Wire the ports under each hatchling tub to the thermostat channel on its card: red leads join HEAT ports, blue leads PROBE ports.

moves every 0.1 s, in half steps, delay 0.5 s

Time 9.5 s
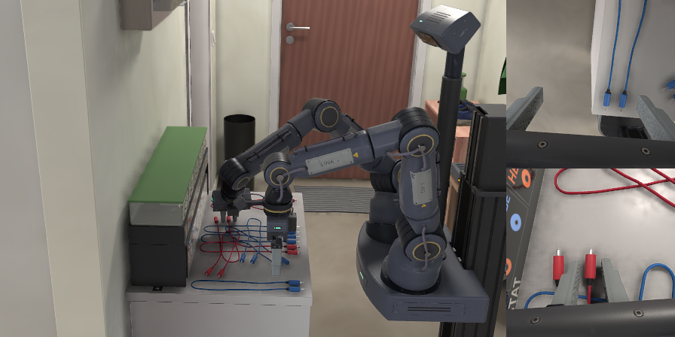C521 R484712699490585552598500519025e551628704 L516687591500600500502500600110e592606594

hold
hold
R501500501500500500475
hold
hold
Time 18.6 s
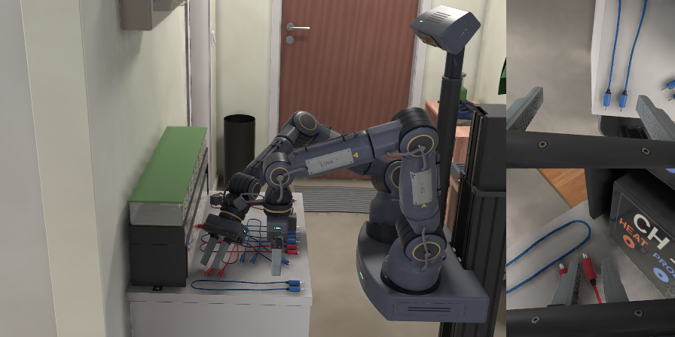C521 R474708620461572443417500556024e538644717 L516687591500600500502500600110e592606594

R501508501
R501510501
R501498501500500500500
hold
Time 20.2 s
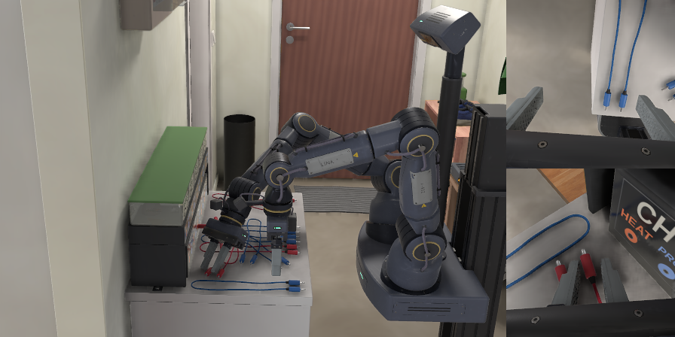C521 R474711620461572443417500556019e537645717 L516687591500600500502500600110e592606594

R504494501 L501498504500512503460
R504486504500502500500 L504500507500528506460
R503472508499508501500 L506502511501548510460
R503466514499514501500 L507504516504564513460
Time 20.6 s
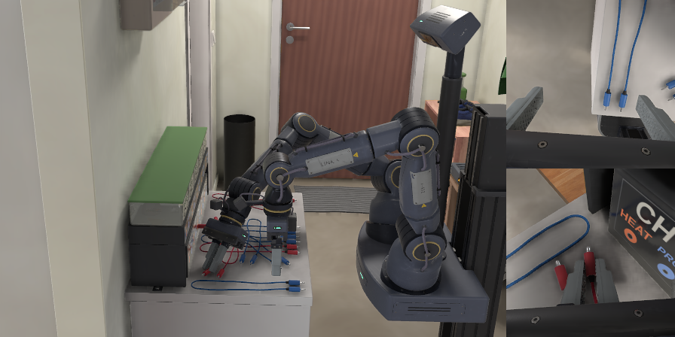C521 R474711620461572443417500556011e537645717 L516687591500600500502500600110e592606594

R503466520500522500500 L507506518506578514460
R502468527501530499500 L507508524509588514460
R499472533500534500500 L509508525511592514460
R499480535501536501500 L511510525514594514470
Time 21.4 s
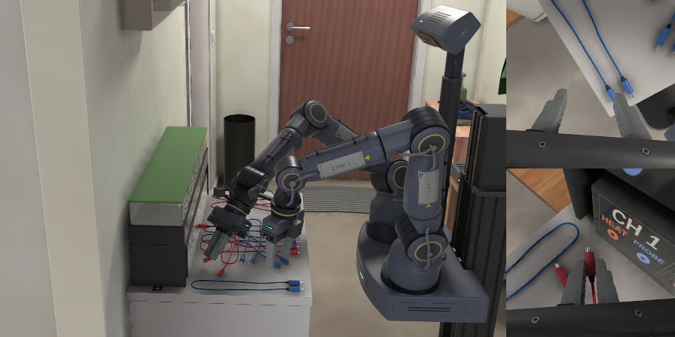C521 R474703625451572451429500571011e544635715 L518689596490599510567499574047e597606593

R499498535500538500500 L520516523518594498500
R500498537500538500500 L521518521517594494500
R500502537500538500500e518496470 L521520518517594491500
R500506537500536500500e513500470 L523520517514596489500
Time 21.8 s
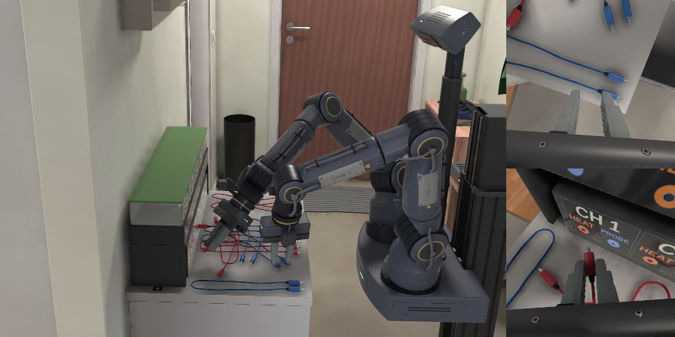C521 R473701632440572465450500587011e553625708 L520692601497596527599499514025e596607592

R500508534500534500500e510504473 L523522514511596486500
R502508527501528501500e507506476 L520522511510590484500
R502510518501520501500 L518522510507584484500
R500508511499512501500 L516518507504572487500
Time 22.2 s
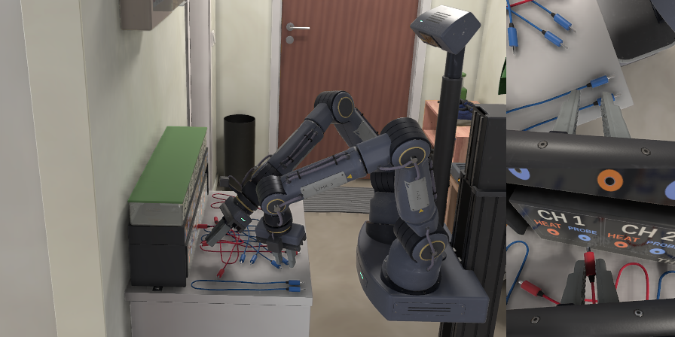C521 R473700639433572483475500597011e560621700 L524696605521592534586500448025e586611588

L510512504503550492500
R501500504500502500500 L506508503500534494500
L503504503500516497500
L503500503
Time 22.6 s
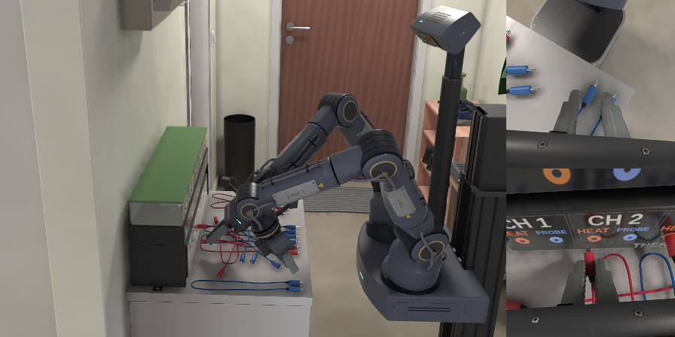C521 R472703646430572499498500600011e562622695 L528701607549585518534500406025e572617587

L503498500500500500500
hold
L501500501
R499500501 L501504501
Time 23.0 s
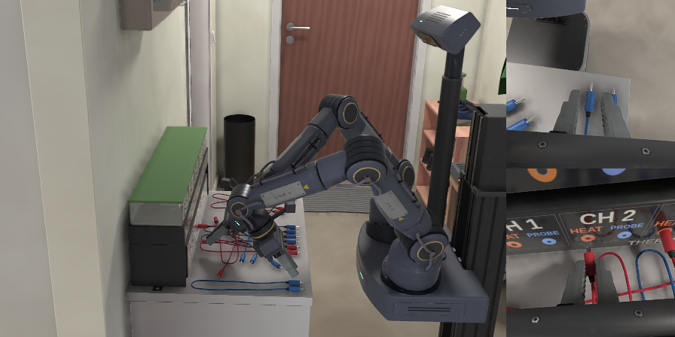C521 R472704647430572501502500600011e563622693 L530704608557582500500500400025e564621590

R493500501 L503506503500502500500
R493500501 L503508503
R492498503 L501508501499504501500
R492498503 L501508501
R490498501 L501508501500502500500
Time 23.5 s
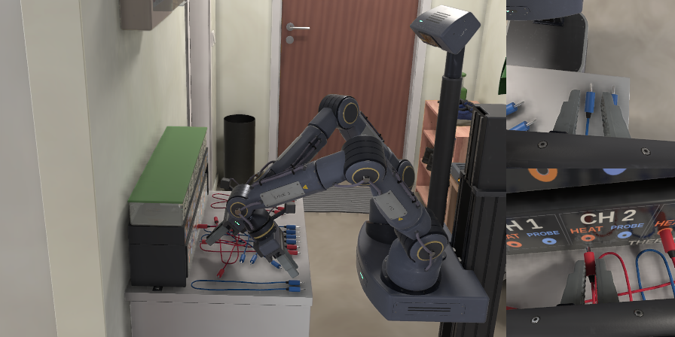C521 R472704647430572501502500600011e563622693 L530704608558582500500500400025e564621590

R492498500 L501510501500502500500
R493498501 L501510501
R492498503 L503508503
R489498503 L501508501
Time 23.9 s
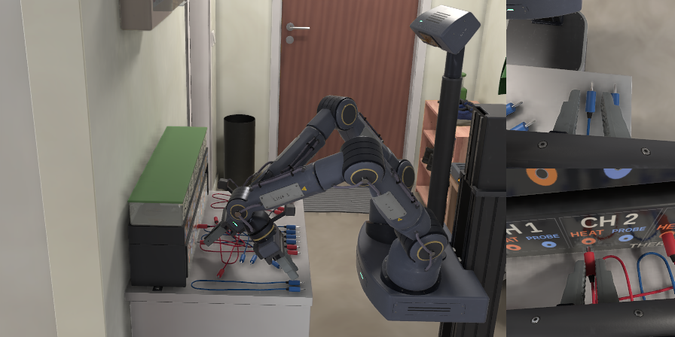C521 R470704646430572501502500600011e561623693 L530706608557582499498500400025e563622590

R487498501 L500510500
R489498500 L501510501
R489498500 L501508501
R487498501 L499508501
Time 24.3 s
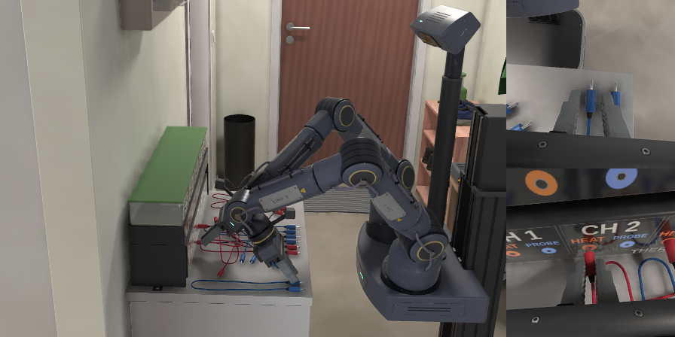C521 R469704646431572501502500600011e560624693 L530708608557582498497500400025e562623590

L499506501
R487498501
hold
L501502501500500500476
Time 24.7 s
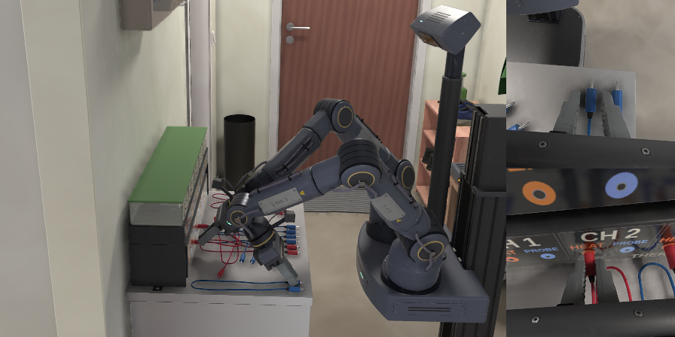C521 R467704647431572502502500600011e559626693 L530710608557582498497500400025e561624589

hold
hold
hold
hold
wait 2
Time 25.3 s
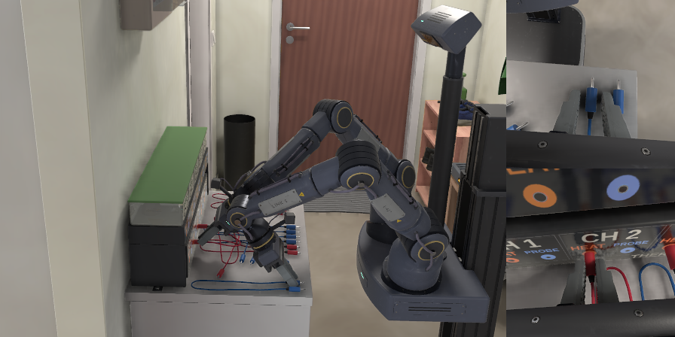C521 R467704647431573502502500600011e558626693 L530711608557582498497500400025e561624589

hold
hold
hold
R496498501
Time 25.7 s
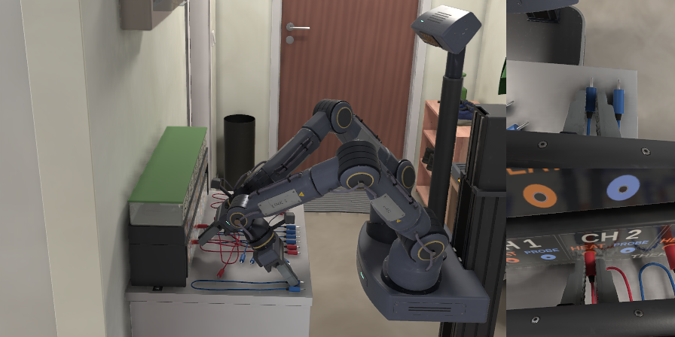C521 R467704647431573502502500600011e558626693 L530711608557582498497500400011e561624589

R504500501
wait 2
R504498501
hold
R504498501500500500510
hold
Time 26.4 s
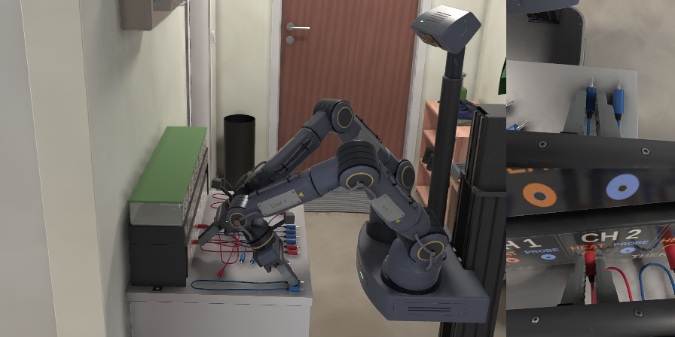C521 R467704647431572501502500600011e559625693 L530711608558582498497500400011e561624589

hold
hold
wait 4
R504496501499498499500 L501498501
R511488503499494499500 L500486503500496500500
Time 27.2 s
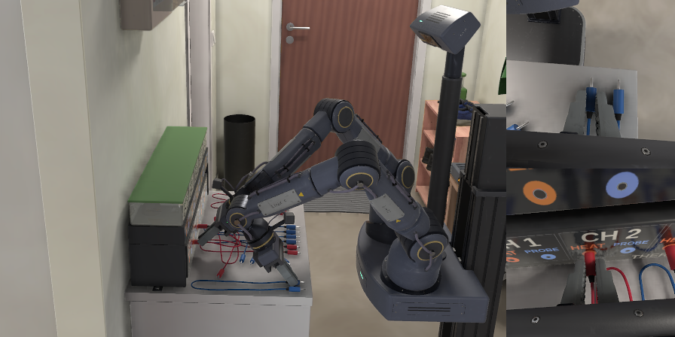C521 R467704647430571501502500600011e559625693 L530711608558582498497500400011e561624589

R523476503500488500500 L497468506500488500500
R538468504500468500500 L489452514500470500500
R551470508500448497500 L482448521499448501500
R558478515501430496500 L472456528500430500500
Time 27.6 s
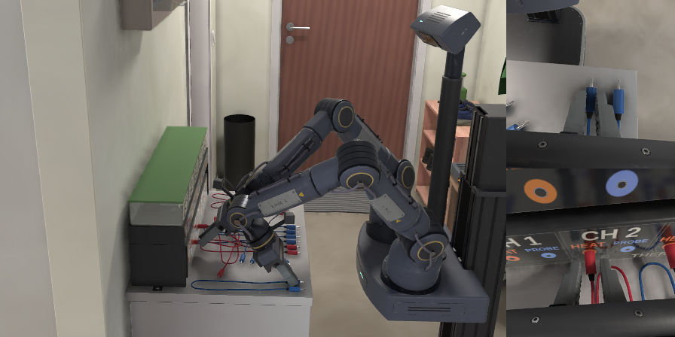C521 R467704646430572501502500600021e560625693 L530711608558582498497500400011e561624589

R564486515501420496500 L466464531500420500500
R562490514501420496500 L465476530500418500500
R561492515501422496500 L465482530500418500500
R562496517503418497500 L461486528500416500500
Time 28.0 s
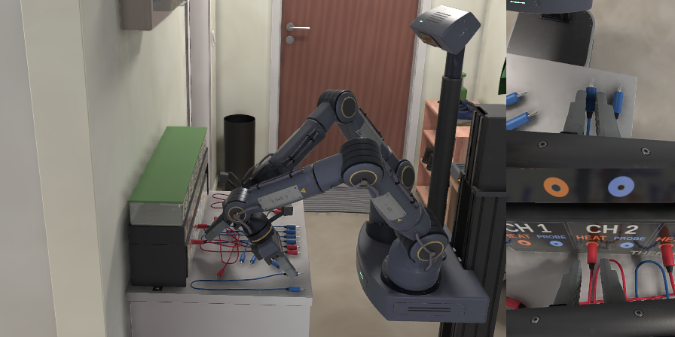C521 R473699647432572490485500599021e562620699 L528704610557582507512500401011e563623589

R564496518501416499500e448594637 L458488528500416500500
R567498521503412497500e450608613 L455490529500412500500
R567496524501410496500e455604579 L452492529501412501500
R568498525501406499500e458596548 L448494527500408500500
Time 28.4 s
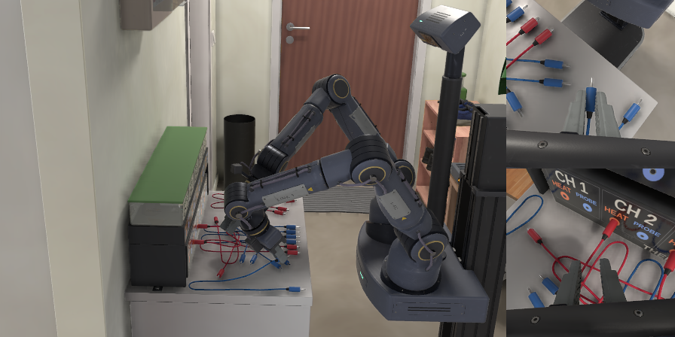C521 R487696650453575454430500571021e558619734 L519698616541582540570500429011e568620588

R567500527501408499500e459582519 L445498527500410500500
R565504528503406500500e458572495 L444502526499408501500
R564504529503406500500 L442504524499408501500
R560506528503410500500 L444504520499412501500
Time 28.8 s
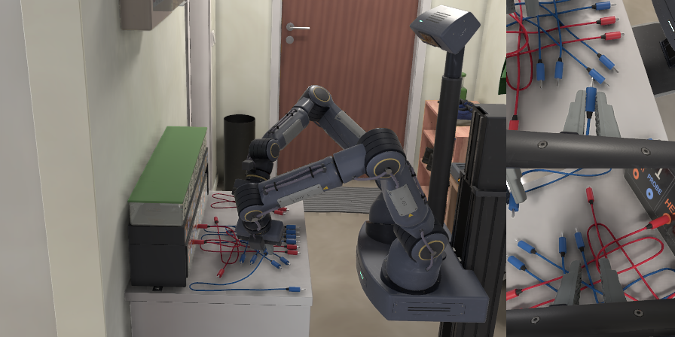C521 R499696654483577438403499526021e551633753 L511696622514582556597499476011e573617587

R555508529504412501500 L445506519500412500500
R548508528504416501500 L446510517500418500500
R545510528503420503500 L445512519500422500500
R541512527503422503500e479520451 L444514517499424501500
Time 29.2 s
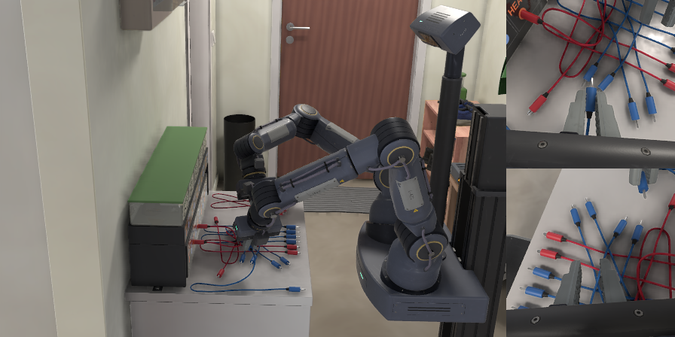C521 R512696660524578442408499461021e543649759 L499696627477582552591500541011e581611591

R537514525501428504500e486504455 L442516516499430501500e460500635
R531518522501436504500e496480459 L442518513499442501500e455512633
R524520518500452503500e503470469 L452516509499462501500e459518595
R514518511501472501500 L469514503499482501500e469518548
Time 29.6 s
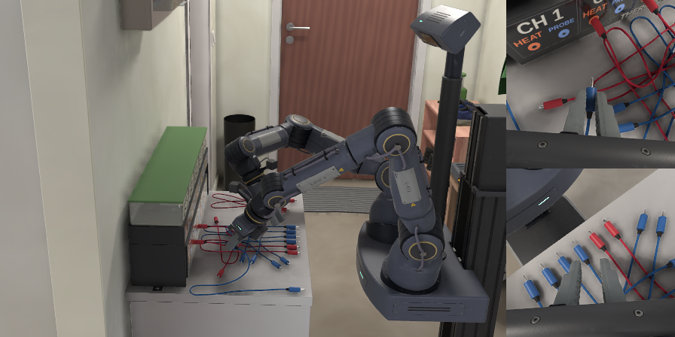C521 R522698666552580469449500414021e537656750 L487698631451582529551499586011e581608599

R507512504501486501500 L484510501e480512520
R503504500500496500500 Le492506506
hold
hold
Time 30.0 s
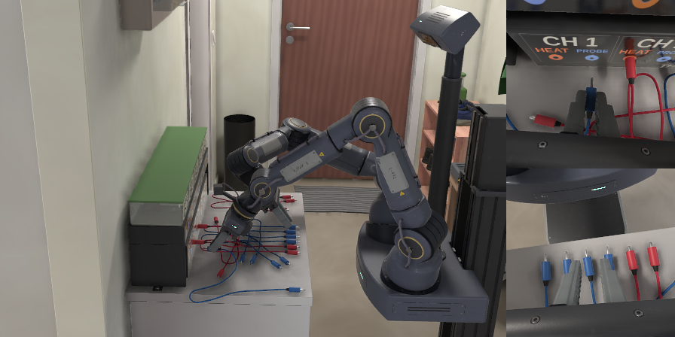C521 R529702671558582498496500400021e534656741 L474702634443582504507500600011e573608624

hold
hold
hold
L503496500
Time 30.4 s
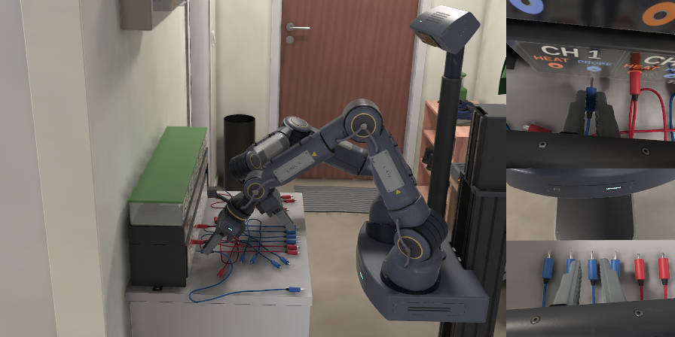C521 R530704672558582503506500400021e534654739 L471704634443582501502500600011e569610630

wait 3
R503502500 L500500500
R503506500500502500500 L496500501
R501508501 L492500503
R501508501500504500500 L490498501
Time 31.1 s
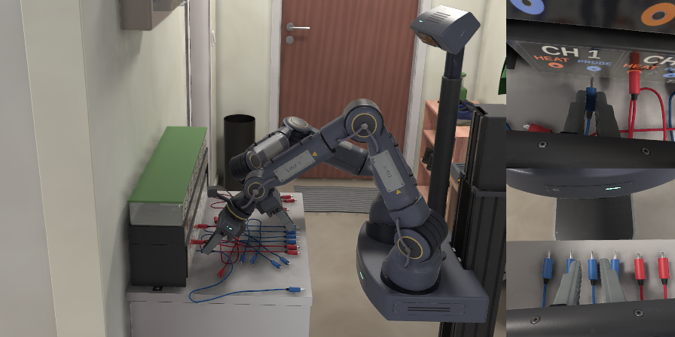C521 R530704672558582503505500400021e534654739 L471704634443582501502500600011e569610630

R501510501 L490498501
R503510500 L492498500
R503510500500502500500 L492498500
R501510501 L492498500
R500510500 L490498501
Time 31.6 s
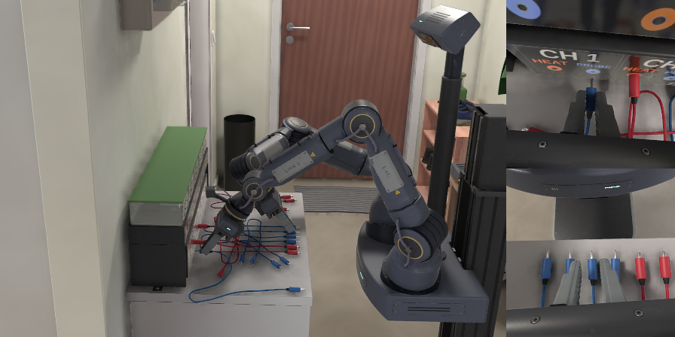C521 R530705672558582502504500400021e534655739 L470704634443582501502501600011e568611630

R500508500 L490498501
R501508499 L489498500
R501510501 L489498500
R500510500 L489498500501500501500
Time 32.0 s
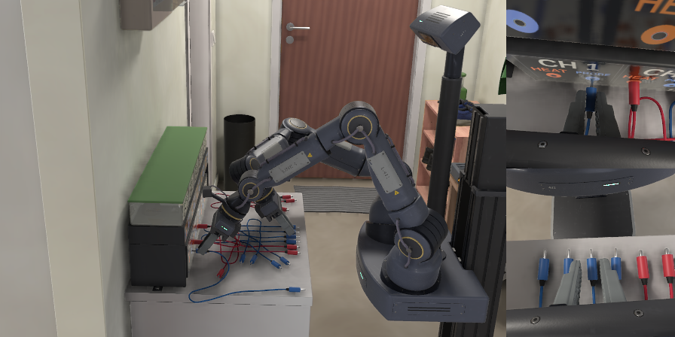C521 R531708672558581501502500400021e534656740 L468704634443582501502501600011e567612630

R500510500 L489498500
R500508500 L489496500
hold
hold
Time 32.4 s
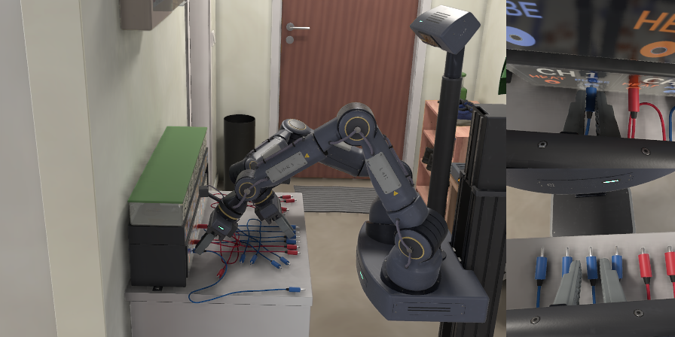C521 R531710672558581501502500400021e534656740 L466704634443582501502500600011e565612630

R500500500501500501479
hold
hold
hold
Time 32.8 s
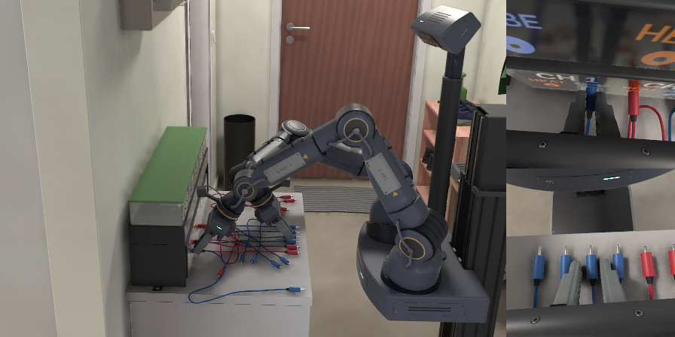C521 R530711672558581501502500400021e533658740 L465704634444583502502500600011e564613630

hold
hold
hold
hold
L497498500
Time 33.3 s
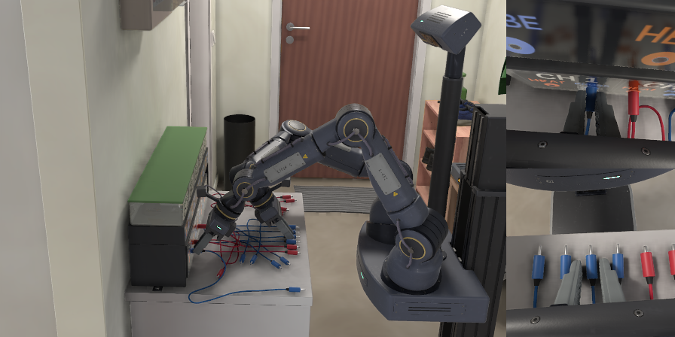C521 R530711672558582502502500400013e533657740 L465704634444583502503500600011e564613630

L506498500
L507498499
hold
L506498500
hold
L503498500500500500500
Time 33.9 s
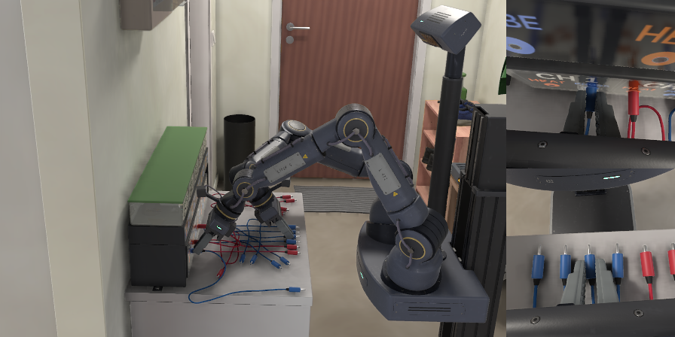C521 R530711672558582502502500400011e533657740 L465704634444583502503500600011e564613630

hold
hold
hold
L503498500
hold
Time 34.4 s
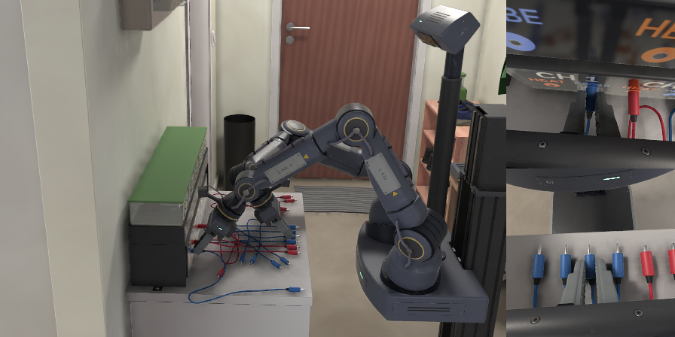C521 R530711672558582502502500400011e533657740 L465704634442582502503500600011e565613630

hold
hold
L503498500500500500514
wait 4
R501490501500502500500
R500476503500506500500
R493458507499522501500
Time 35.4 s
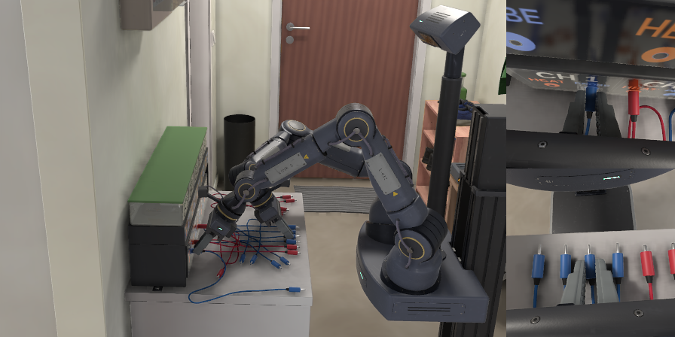C521 R530711672558582502502500400011e533657740 L465704634442582502503500600019e565613630

R485450513500544500500
R477452520500566500500 L508490500500498500500
R469460526500580500500 L517478500500494500500
R463468528500590500500 L533466501499482499500
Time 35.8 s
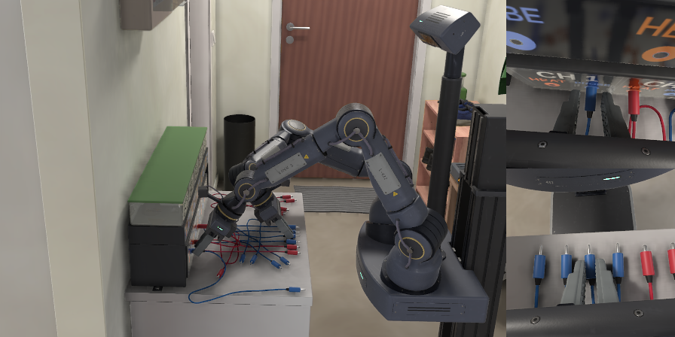C521 R530710672558582501501500400011e533657740 L465704634442582502503500600025e565613630

R461478528500590500500e560466579 L545462505499464499500
R459484530500590500500e565464570 L555470507500442500500
R456488533500592500500e571458559 L558484507500424500500
R453490533500590500500 L558494507500416500500
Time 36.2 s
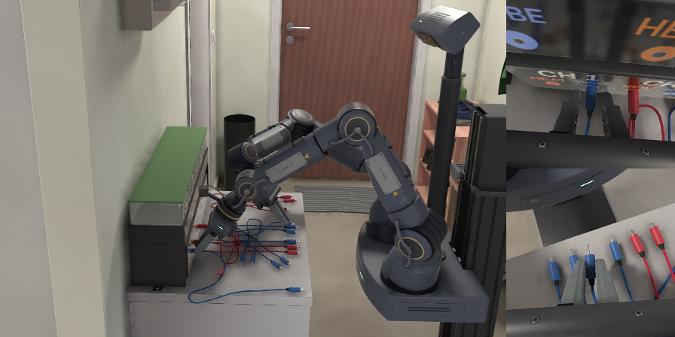C521 R526701675554582480465500406011e538651749 L466703634442582501501500600025e565612630

R449492534500590500500 L558502507499412501500
R446496534501592501500 L559508508499410501500
R445500536501594501500 L557512511500410500500
R445500536501592501500 L551516508500418500500
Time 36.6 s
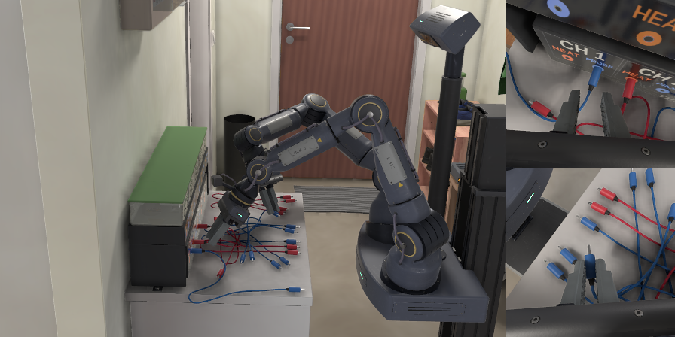C521 R517697681530582451414501448011e551642765 L476696635446582483470500595025e575610644

R444502537501592501500 L544522507500428500500
R444506540501592501500 L534524505500446500500
R445508541500590500500 L521524504500466500500
R444508540500588500500 L511518500500482500500
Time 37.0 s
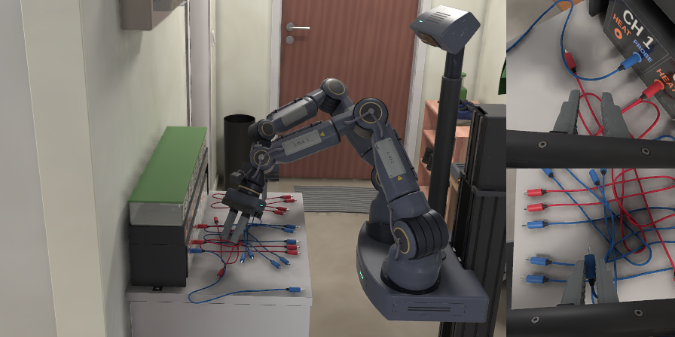C521 R506696689493582443401501512011e566631772 L488697637466582454419500559025e581621672

R441512540501586501500 L506510500
R441514537501582501500
R441518534501570501500e459498422
R446520526501552501500
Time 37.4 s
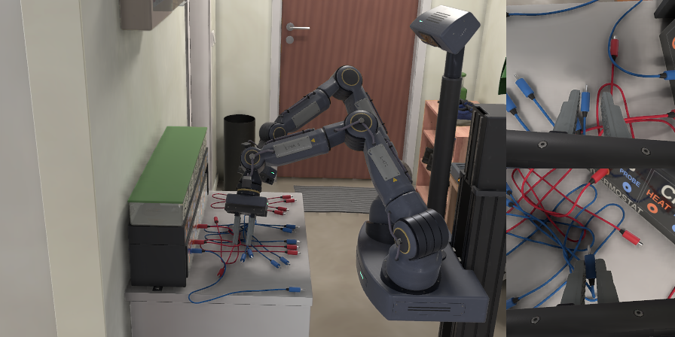C521 R494697697459582460430500571011e576618763 L496702639490582443401500516025e577633682

R458520517501530501500
R475512506500514500500
R490504501
hold
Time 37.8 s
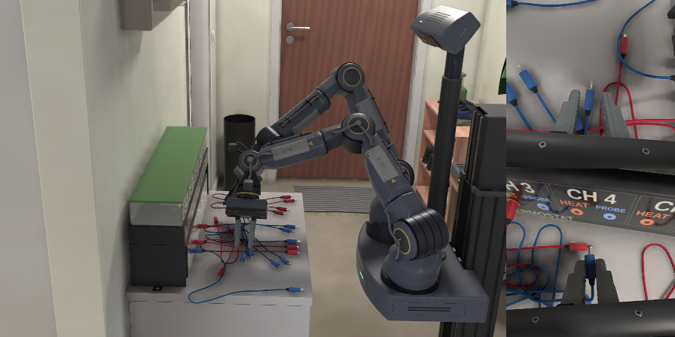C521 R481700705444582489482501598011e574611745 L496704639493582443401500511025e575635683

hold
hold
hold
hold
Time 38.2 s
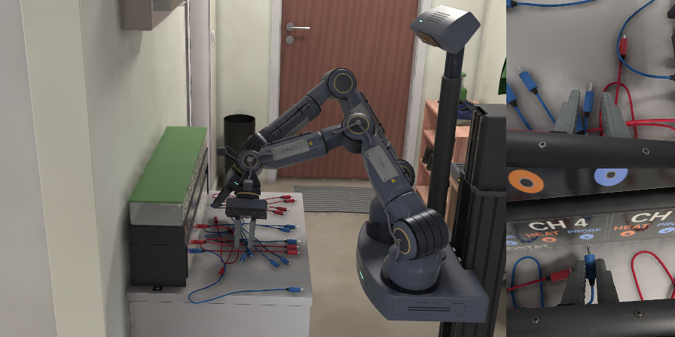C521 R473704708443582501502500600011e567613737 L496704639493582443401500512025e576635683

R501498496 L500498497
hold
hold
hold
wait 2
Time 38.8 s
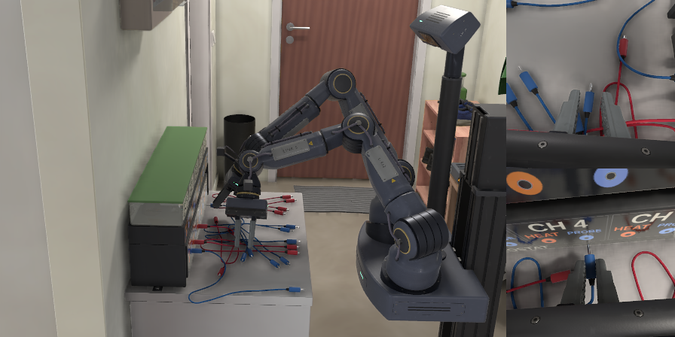C521 R473704708443582500502501600011e566613737 L496704639493582443401500512025e576635683

hold
hold
hold
R499498499
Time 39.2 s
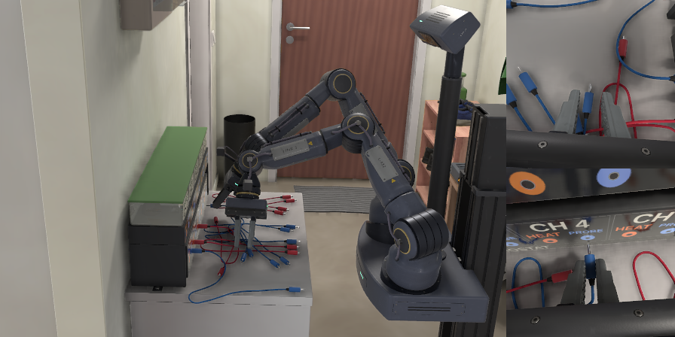C521 R473704708443582500502501600011e566613736 L496704639493582443401500512025e575635683

R494498497
R492500497
R492500500
R492498500
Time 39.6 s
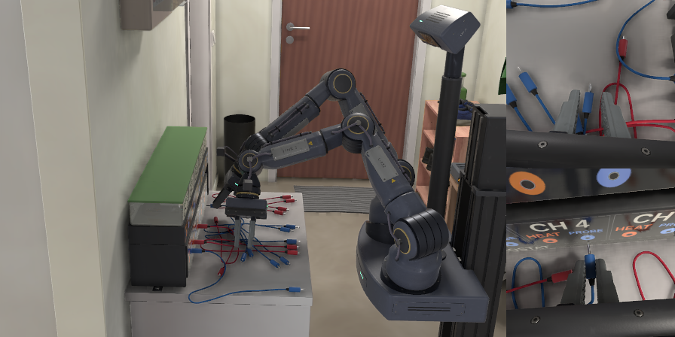C521 R473704708443582500502501600011e566613736 L496704639493582443401500512025e575635683

R492498500
R492498500
R490498499
R490498499
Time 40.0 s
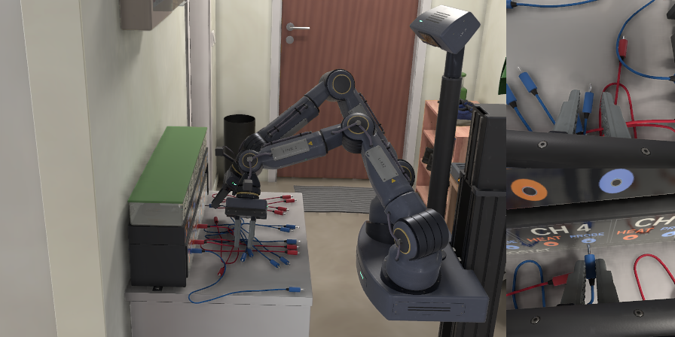C521 R472704707443582500502501600011e565614736 L496704639493582443401500512025e575635683

R490498499
R490498499
R487498499
R487498499
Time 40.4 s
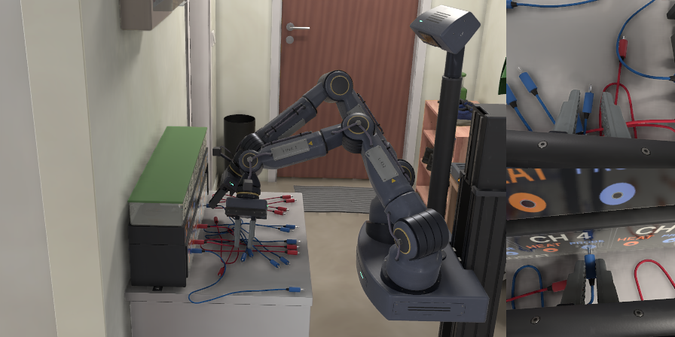C521 R470704708443582500502500600011e564615736 L496704639493582443401500512025e575635683

R487498499
hold
hold
R496498499 L501504499501502499493
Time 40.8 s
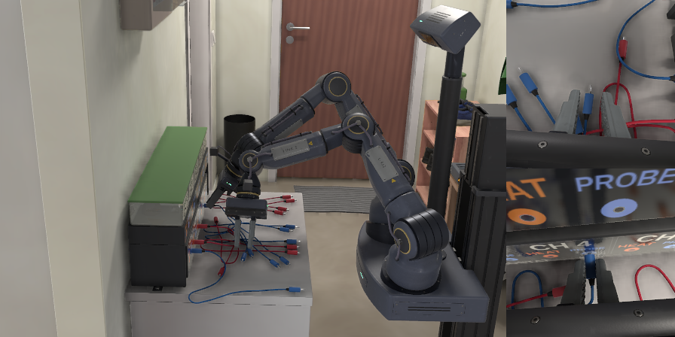C521 R468704708443582501502500600011e563616736 L496704639493582443401500512025e575635683

R504500499 L503510500501506499500
L504516499500506500500
R504498499 L506518500500506500500
R504498499 L504522499
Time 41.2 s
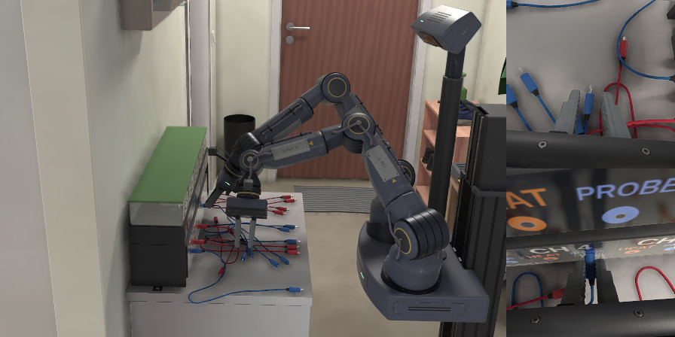C521 R467704708444583501502500600011e562617736 L496704639493582443401500512025e575635683

L503524497
L501522499
L501514499
L503506500
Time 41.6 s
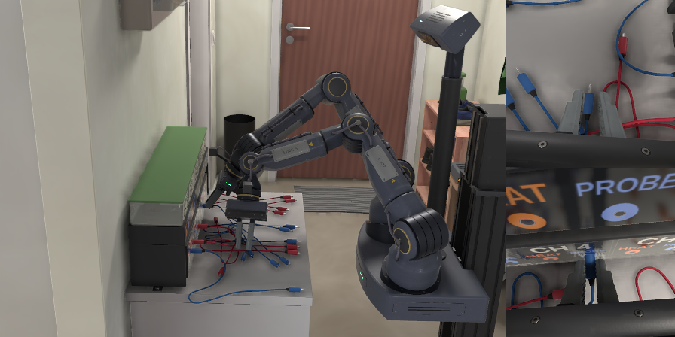C521 R467704708442582501502500600011e562616736 L496706639492582443401500514018e576635683

hold
hold
L503506500501500499482
hold
